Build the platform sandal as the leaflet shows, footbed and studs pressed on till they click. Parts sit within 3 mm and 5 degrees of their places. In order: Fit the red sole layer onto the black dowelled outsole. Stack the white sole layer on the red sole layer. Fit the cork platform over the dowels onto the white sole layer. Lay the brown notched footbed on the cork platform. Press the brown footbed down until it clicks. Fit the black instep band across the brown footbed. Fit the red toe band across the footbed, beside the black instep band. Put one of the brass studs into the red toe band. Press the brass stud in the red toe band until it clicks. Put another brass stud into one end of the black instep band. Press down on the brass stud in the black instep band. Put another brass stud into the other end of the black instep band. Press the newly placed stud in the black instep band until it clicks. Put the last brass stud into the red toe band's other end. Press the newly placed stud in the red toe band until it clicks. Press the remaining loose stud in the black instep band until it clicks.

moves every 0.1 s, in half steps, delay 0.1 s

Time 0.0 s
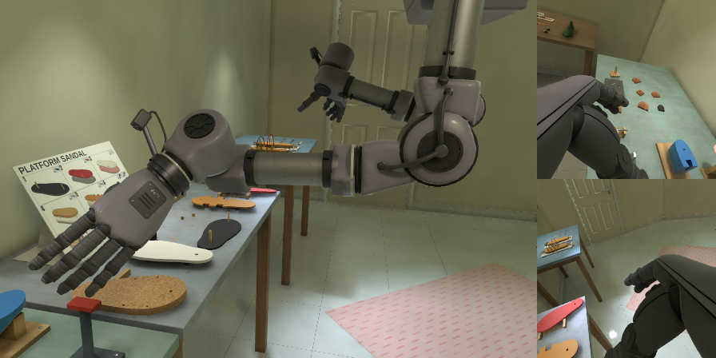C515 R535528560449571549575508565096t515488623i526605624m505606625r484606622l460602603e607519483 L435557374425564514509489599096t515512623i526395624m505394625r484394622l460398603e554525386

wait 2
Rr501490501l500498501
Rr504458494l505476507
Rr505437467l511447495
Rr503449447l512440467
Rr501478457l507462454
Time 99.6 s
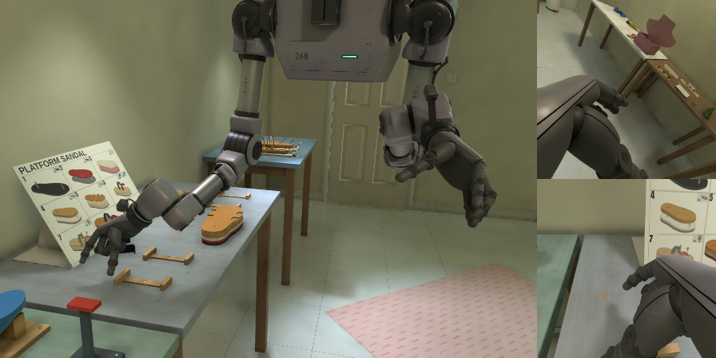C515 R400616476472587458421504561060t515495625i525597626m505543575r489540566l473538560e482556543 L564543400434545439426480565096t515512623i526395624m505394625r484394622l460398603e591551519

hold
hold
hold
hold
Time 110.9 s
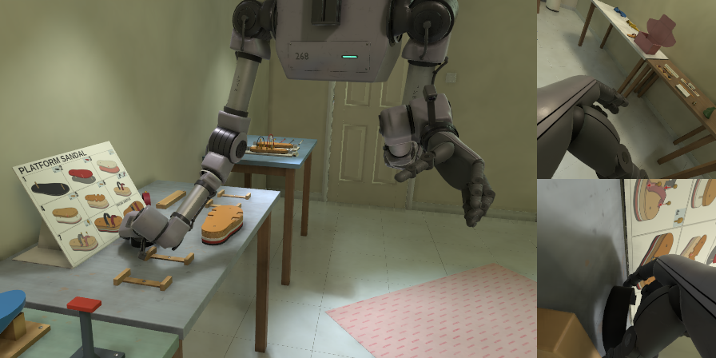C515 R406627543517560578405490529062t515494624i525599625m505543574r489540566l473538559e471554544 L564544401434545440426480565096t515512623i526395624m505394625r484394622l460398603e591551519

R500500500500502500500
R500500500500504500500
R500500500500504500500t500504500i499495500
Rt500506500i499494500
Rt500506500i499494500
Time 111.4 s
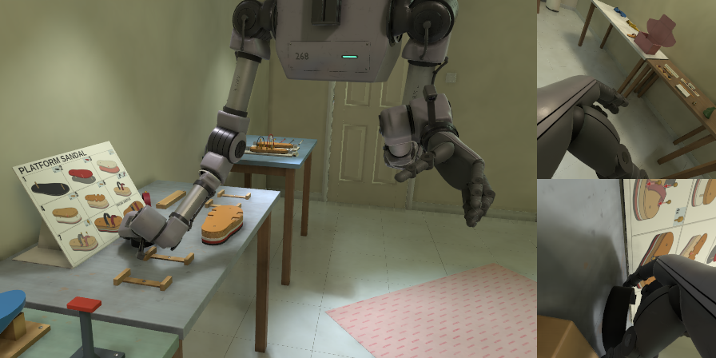C515 R406627543519560578405490531058t515496624i525596626m505543574r489540566l473538559e471554543 L564544401434545440426480565096t515512623i526395624m505394625r484394622l460398603e591551519

Rt500506500i499494500
Rt500506500i499494500
Rt500506500i499494500
Rt500506500i499494500
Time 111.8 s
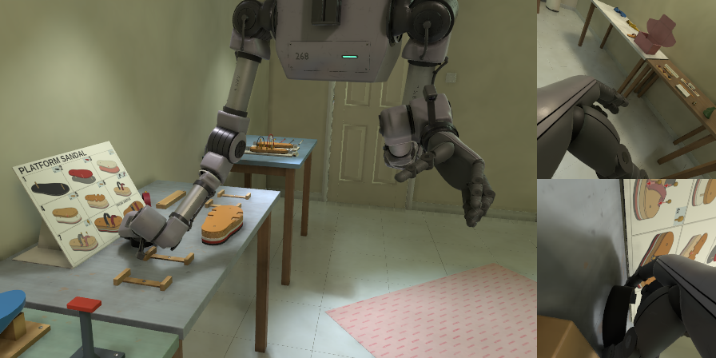C515 R406627543519560578405490531047t515504624i524588625m505543574r489540566l473538559e470554543 L564544401434545440426480565096t515512623i526395624m505394625r484394622l460398603e591551519

hold
Rt501511500i499489500m500500497r500500498l500500498
Rt502518500i499482499r500500497
R500494500t502519500i499482499m500500497l500500497
R500482500t502520499i499481498m500500497r500500497
R500468500t502519499m500500497r500500497l500500498
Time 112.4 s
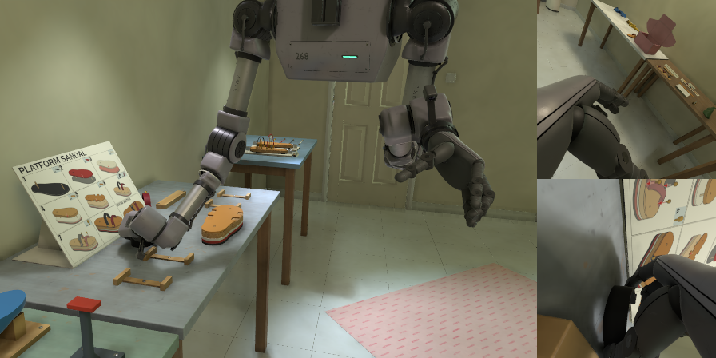C515 R406627543519560578405490531045t514505624i524587626m505543571r489540563l473538557e471554543 L564544401434545440426480565096t515512623i526395624m505394625r484394622l460398603e591551519

R500456500m500500497l500500498
R500456500m500500497r500500497l500500498
R499464502
R499478502m500500497r500501497l500501498
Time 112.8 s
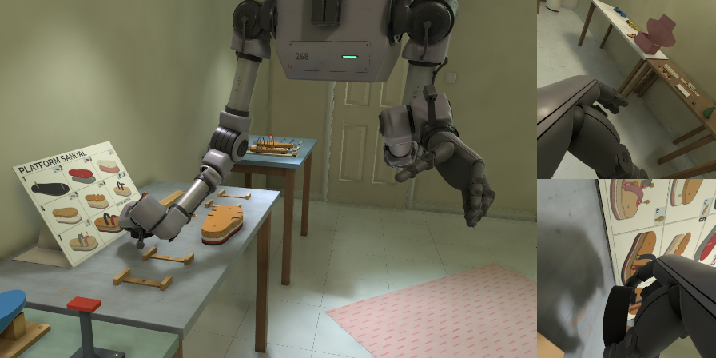C515 R407619543519560577405490531044t514505624i524586625m505543568r489540560l473538555e472554549 L564544401434545440426480565096t515512623i526395624m505394625r484394622l460398603e591551519

R500490500
hold
Rm500501498r500501498l500501498
hold
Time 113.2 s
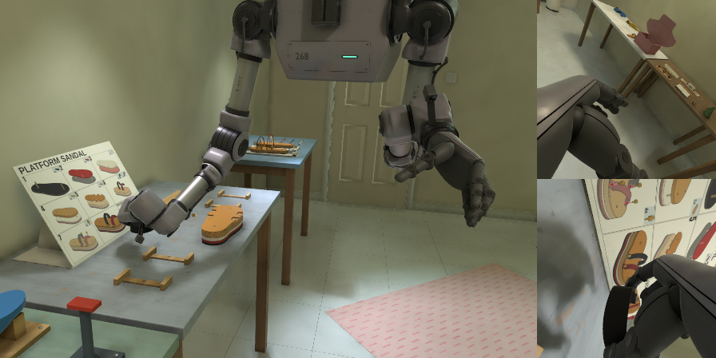C515 R407616543519560578405490531044t514505624i524586625m505543565r488541557l473539553e472554551 L564544401434545440426480565096t515512623i526395624m505394625r484394622l460398603e591551519

B496499497
B486498489
B471496477
R502500507 B456495465
B447494457
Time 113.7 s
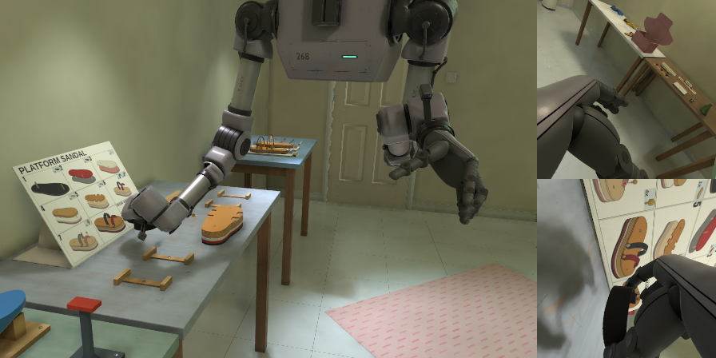C515 R409616551521560577406490534045t514505624i524586625m505544563r488542556l472539551e475554558 L561543405432545442429480567096t515512623i526395624m505394625r484394622l460398603e593551523

B441494451
B440494451
B443494454
B452494461
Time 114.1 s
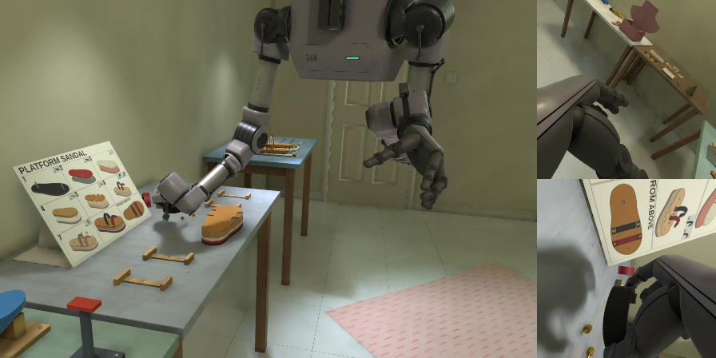C515 R423616592532560573412490546045t514505624i524586625m505544563r488542556l472539551e489554589 L554544426425545451438480576096t515512623i526395624m505394625r484394622l460398603e601551538

B464496470
B479497482
hold
hold
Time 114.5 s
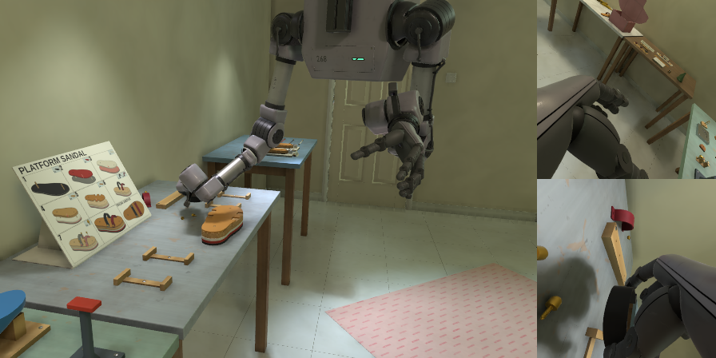C515 R436616618538560570416490554045t514505624i524586625m505544563r488542556l472539551e501554609 L552544441421545458445480581096t515512623i526395624m505394625r484394622l460398603e608551548

hold
hold
Rt504519499m500501499r500501500l500501500
hold
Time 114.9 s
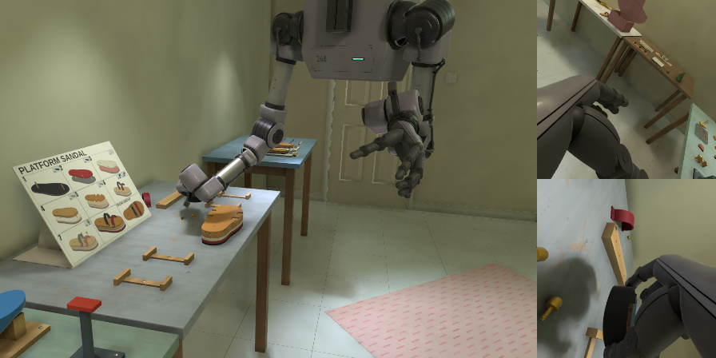C515 R436616618538560570416490554045t514505624i524586625m505544563r488542556l472539551e501554609 L551544440421545458445480581096t515512623i526395624m505394625r484394622l460398603e608551548

hold
hold
R504492495493498502500
R510484488485498506500
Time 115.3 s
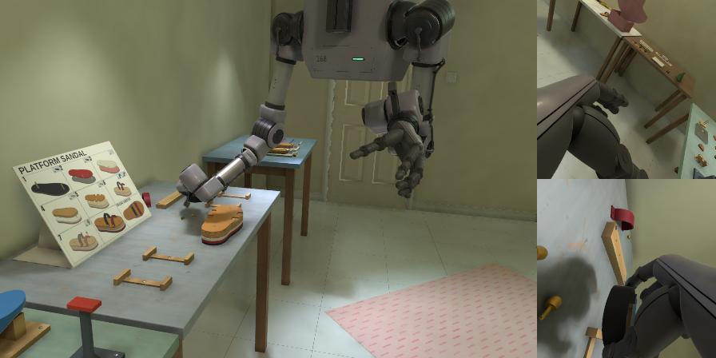C515 R436616618538560570416490554046t515505624i524586625m505545562r488543556l472540551e501554609 L551544441421545458445480581096t515512623i526395624m505394625r484394622l460398603e608551548

R518478478475496508500
R523476472470494511500
R527478468466494513500
R528480466464494512500
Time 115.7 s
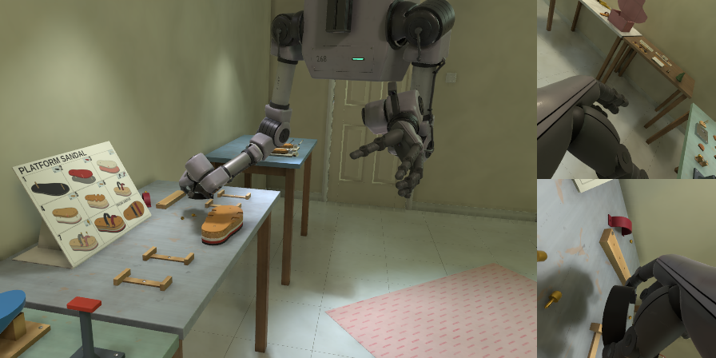C515 R439612613532573561415494552046t515505624i524586625m505545562r488543556l472540551e508554616 L551544441421545458445480581096t515512623i526395624m505394625r484394622l460398603e608551548

R528484463464494512500
R528486463466494513500t501519499
R529490462466494513500
R528492463464494512500
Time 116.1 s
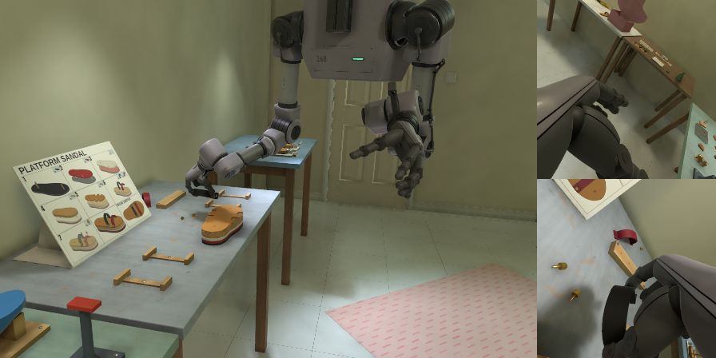C515 R443610606523587544413498550046t515505624i524586625m505545562r488543556l472540551e519552623 L551544441421545458445480581096t515512623i526395624m505394625r484394622l460398603e608551548

R528492463464494512500
R529492464464494512500
R529496464464494512500
R529498464464494512500
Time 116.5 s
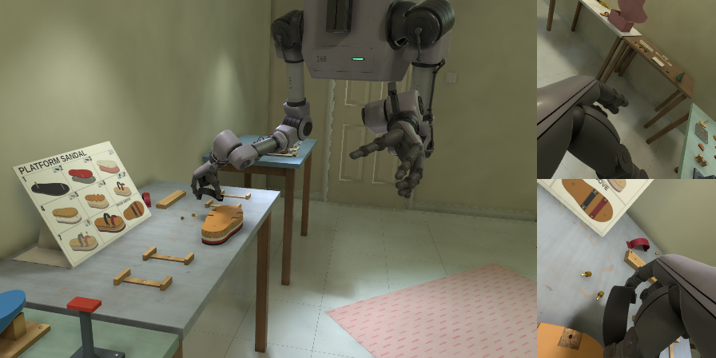C515 R450608596512598518411502545045t514505624i524586625m505545562r488543556l472540551e529550628 L551544441421545458445480581096t515512623i526395624m505394625r484394622l460398603e608551548

R529498464463494514500
R529498464463494514500
R529498464463494514500
R528500463466492513500
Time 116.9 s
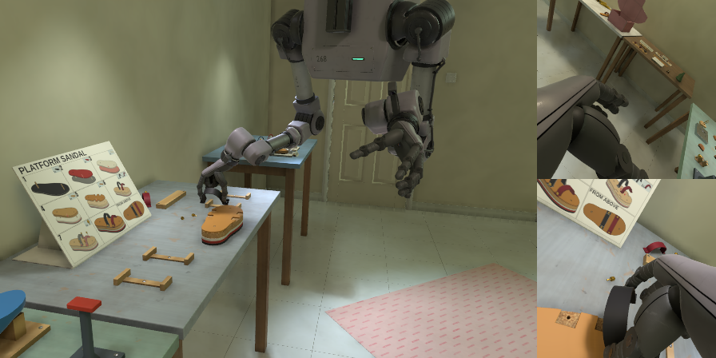C515 R455607587502600492408505540045t514505624i524586625m505545562r488543556l472540551e541545632 L551544441421545458445480581096t515512623i526395624m505394625r484394622l460398603e608551548

R528500463466492513500
R528502463464494512500
R528504466464494512500
R525510469467494512500
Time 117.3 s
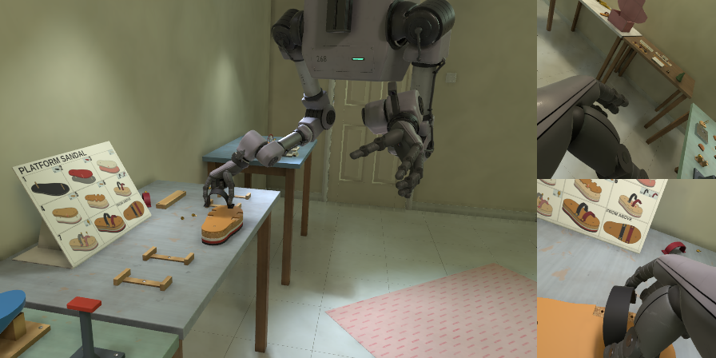C515 R461607578493594468406505534045t514505624i524586625m505545562r488543556l472540551e550541634 L551544441421545458445480581096t515512623i526395624m505394625r484394622l460398603e608551548

R518524478478496508500t504519499
R509534489489498504500
R501526496
hold
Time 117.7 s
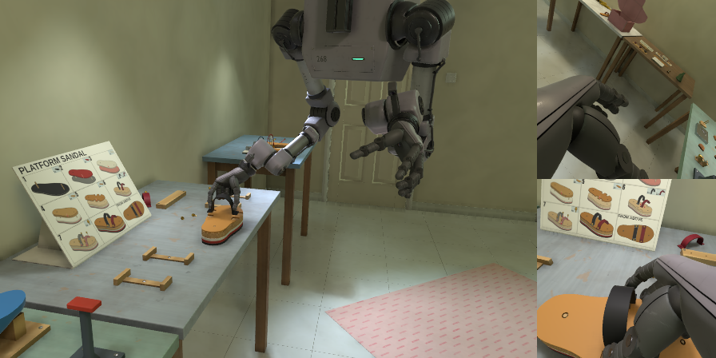C515 R464611573489587452405505531046t515505624i524586625m505545562r488543556l472540551e553539635 L551544441421545458445480581096t515512623i526395624m505394625r484394622l460398603e608551548

hold
hold
R498498496500498500500
R498496493
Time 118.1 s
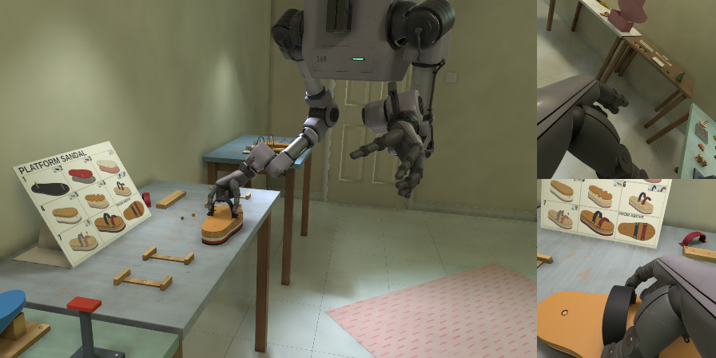C515 R464612573489587452405505530046t515505624i524586625m505545562r488543556l472540551e553539635 L551544441421545458445480581096t515512623i526395624m505394625r484394622l460398603e608551548

R498496493502498501500
hold
hold
hold
R502504501
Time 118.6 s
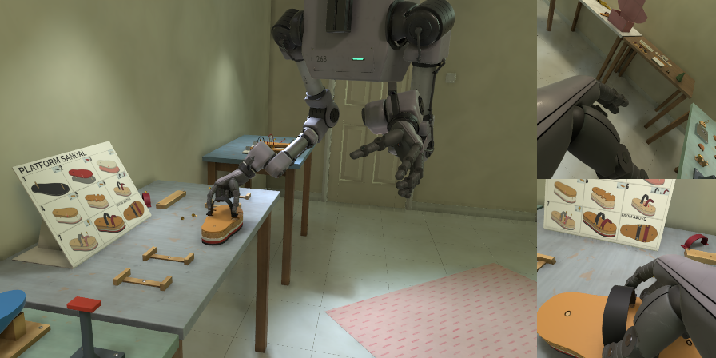C515 R464612572489587452404504529046t515505624i524586625m505545562r488543556l472540551e553540634 L551544441421545458445480581096t515512623i526395624m505394625r484394622l460398603e608551548

R502508501501500498500t501519499i498481499
R500510500
R498508499
R500506497
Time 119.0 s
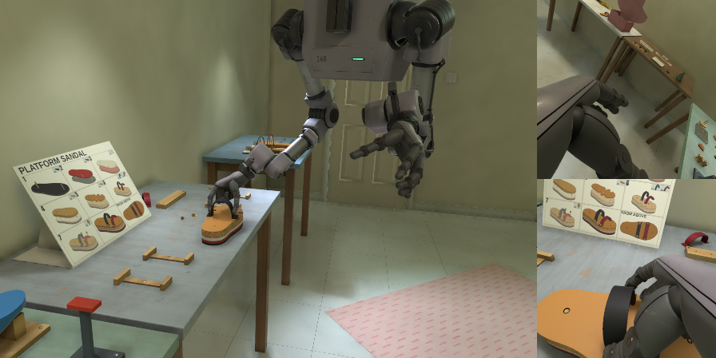C515 R464614572490588453404504529045t514506624i524586626m505545562r488543556l472540551e553540634 L551544441421545458445480581096t515512623i526395624m505394625r484394622l460398603e608551548

R500504497499500502500
R498506499493500502500
R499506504485500503500
R500506510481500505500
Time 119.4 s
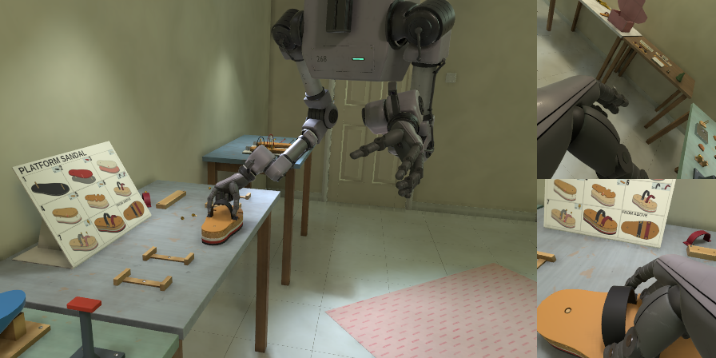C515 R464615571489586450404504529045t514505624i524586626m505545562r488543556l472540551e552540634 L551544441421545458445480581096t515512623i526395624m505394625r484394622l460398603e608551548

R502508510482500503500
R505508507
hold
R505504504500500500500
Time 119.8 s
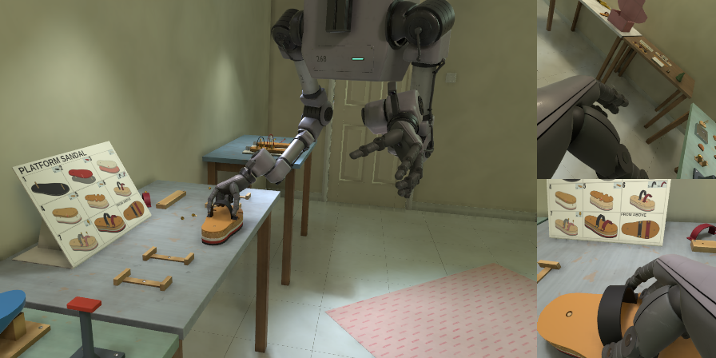C515 R464615572487580441404505528046t516505624i524586626m505545562r488543556l472540551e548539640 L551544441421545458445480581096t515512623i526395624m505394625r484394622l460398603e608551548

hold
hold
R502502504495502503500
R505500504491502505500
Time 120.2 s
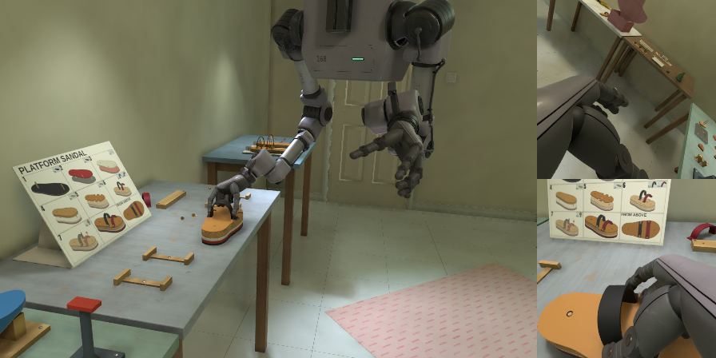C515 R464615572487579441404505528046t516505624i524587626m505545562r488543556l472540551e548538640 L551544440421545458445480581096t515512623i526395624m505394625r484394622l460398603e608551548

R505502504488502505500
R505508504489500504500
R503510505493500502500
R505508507
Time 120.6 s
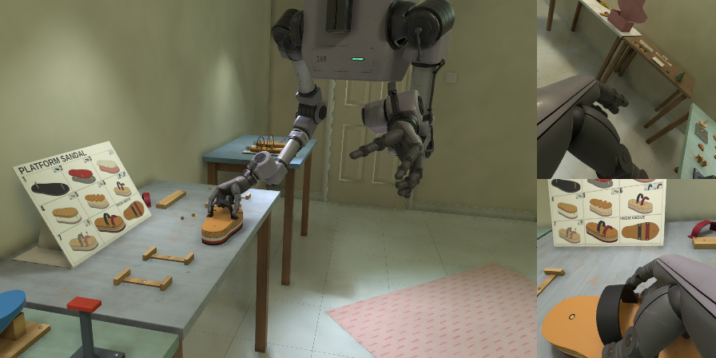C515 R464615572484574435404504529046t516506624i524587626m505545562r488543556l472540551e543537645 L551544441421545458445480581096t515512623i526395624m505394625r484394622l460398603e608551548

R505508507
R505508509500500500500t499518499
hold
hold
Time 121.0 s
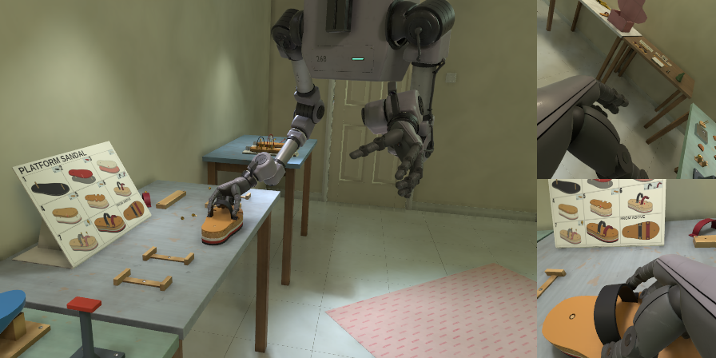C515 R464615572484573433404504528046t517506624i524587626m505545562r488543556l472540551e541537647 L551543440421545458445480581096t515512623i526395624m505394625r484394622l460398603e608551548

hold
R505504504t498518499
R503500500
R503500497
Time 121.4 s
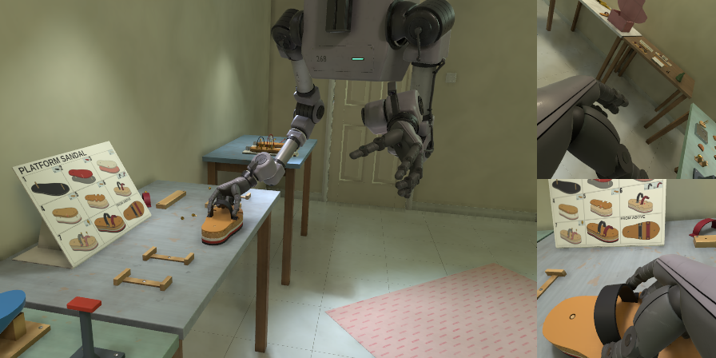C515 R464615572484573433404504528046t516506624i524587626m505545562r488543556l472540551e541537647 L551544440421545458445480581096t515512623i526395624m505394625r484394622l460398603e608551548

R501500496
hold
R501500498
hold
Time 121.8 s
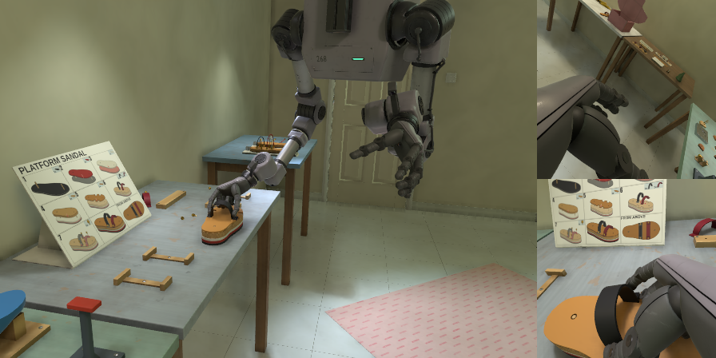C515 R464615572484573434404505529045t514506624i524587626m505545562r488543556l472540551e542537646 L551544441421545458445480581096t515512623i526395624m505394625r484394622l460398603e608551548

hold
R501498498500504500500
R500498497500506497500
hold
hold
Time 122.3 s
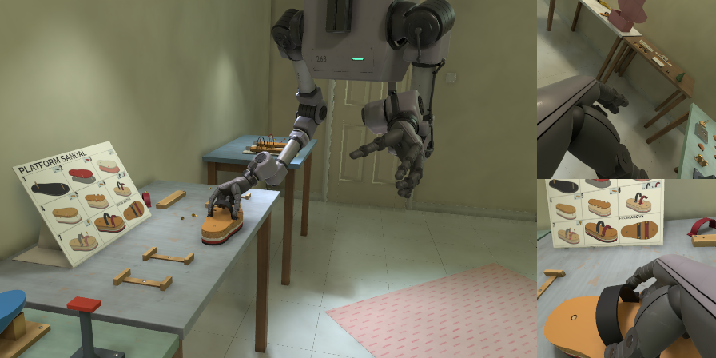C515 R464615571483573434405506531045t513506624i524587626m505545562r488543556l472540551e544538644 L551544441421545458445480581096t515512623i526395624m505394625r484394622l460398603e608551548

hold
Rt502509500i500490500
Rt501500500i500500501
Rt500499500i500501500
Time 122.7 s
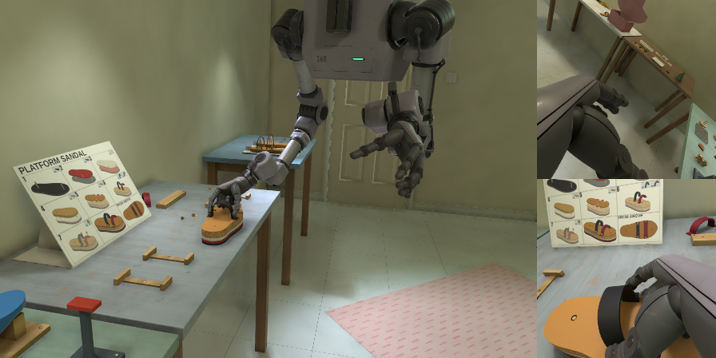C515 R464615571483573434405506531045t512506624i524587626m505545562r488543556l472540551e544538644 L551544441421545458445480581096t515512623i526395624m505394625r484394622l460398603e608551548

hold
Rt500499500i500500499
Ri500501500
Rt500496500i501504500
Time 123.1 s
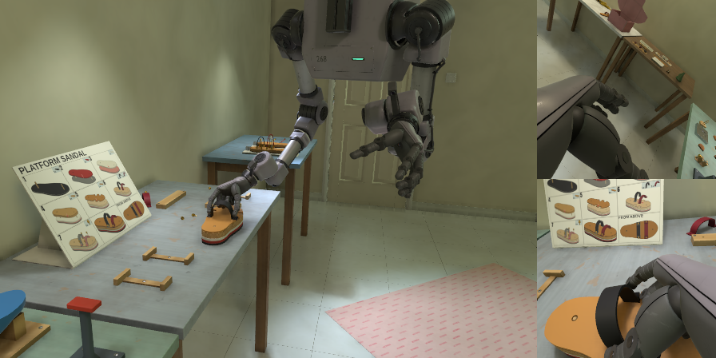C515 R464615571483573434405506531049t512504624i524589626m505545562r488543556l472540551e544538644 L551544441421545458445480581096t515512623i526395624m505394625r484394622l460398603e608551548

hold
Rm500499503r500499503l500499502
Rt502498500m500498507r500499505l500499504
R500488500m500499508r500499505l500499504
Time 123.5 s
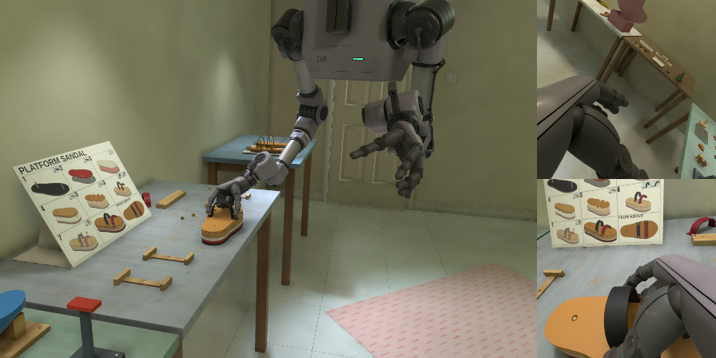C515 R464615571483573434405506531053t512500624i525593626m505544564r488542557l472540552e544538644 L551544441421545458445480581096t515512623i526395624m505394625r484394622l460398603e608551548

R500466500m500499507r500499505l500499505
R493444505500504500500t501497500i500504500m500500505r500499505l500499504
R484426516501508498500t501494500i501507500r500499504l500499504
R465430533503514497500t501492500i501508500r500499503l500499502
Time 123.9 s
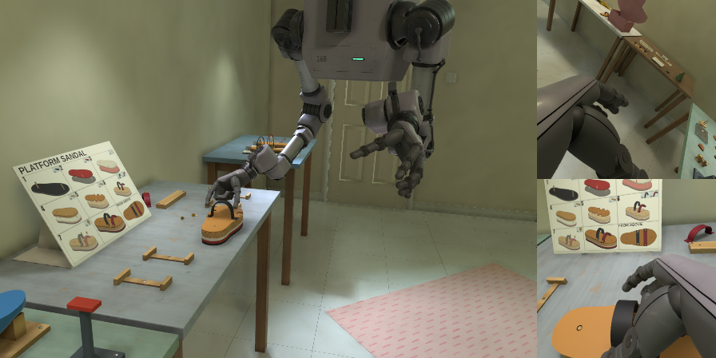C515 R464608572482573434405506532055t514499624i525594626m505543572r489541563l473538557e548536644 L551544441421545458445480581096t515512623i526395624m505394625r484394622l460398603e608551548

R444454552505522497500m500500501
R427474567505526497500i500502500
R420482572505528497500
R421488575505530497500
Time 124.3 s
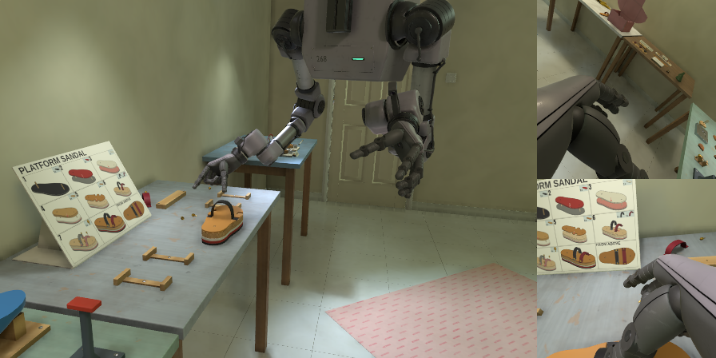C515 R451597584475576440412508546067t515491624i526602626m505543574r489540566l473538559e542532652 L551544441421545458446480581096t515512623i526395624m505394625r484394622l460398603e608551548

R418494575507532498500
R419498573507530498500
R420500572507530498500
R418504575507530498500
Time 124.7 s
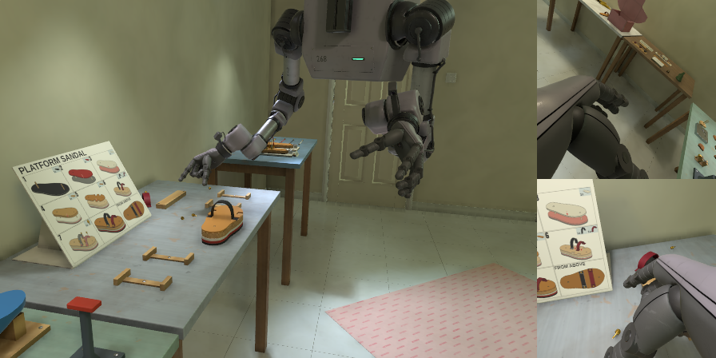C515 R435596599466579449424509564067t515491624i526602626m505543574r489540566l473538559e523527663 L551544441421545458446480581096t515512623i526395624m505394625r484394622l460398603e608551548

R419506573505530497500
R420510572507530495500
R419514573508530496500
R420520572507530498500
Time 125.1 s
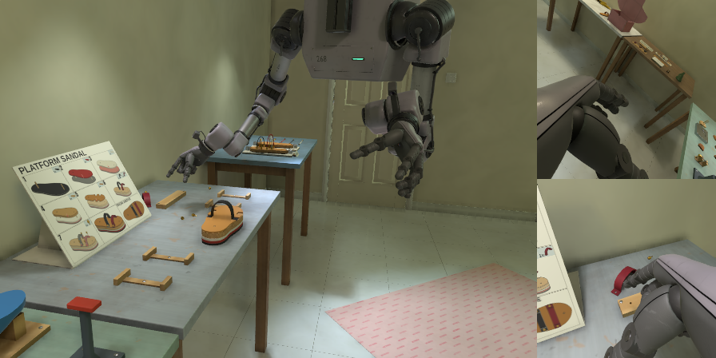C515 R418598615459582460439508579067t515491624i526602626m505543574r489540566l473538559e505522667 L551544441421545458445480581096t515512623i526395624m505394625r484394622l460398603e608551548

R422526570505528497500
R424534567507528495500
R428542565508530496500
R435554558507528498500
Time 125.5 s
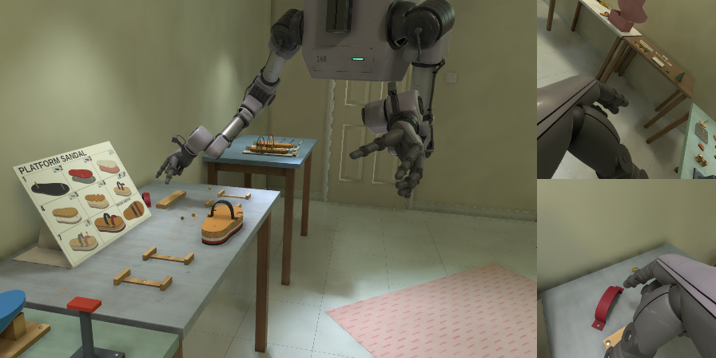C515 R403603629455584470454507589067t515491624i526602626m505543574r489540566l473538559e495524662 L551544441421545458445480581096t515512623i526395624m505394625r484394622l460398603e608551548

R442568548505526497500
R455568530504520498500
R470554509
R484534497503504500500
